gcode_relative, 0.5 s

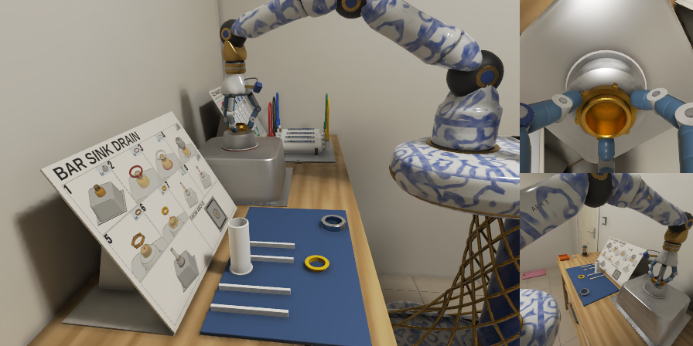R 650 -83 990, 0 0 -100, 92 39 0, 54, tips 0 -35 146, 30 17 146, -31 18 146. Base. Camera 433 873 1202, 15 -92 -35, -99 -15 -4

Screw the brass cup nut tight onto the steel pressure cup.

G91 G1 X-0.3 Y0.1 Z-0.8 A0.0 B0.1 C-63.1 S39.5
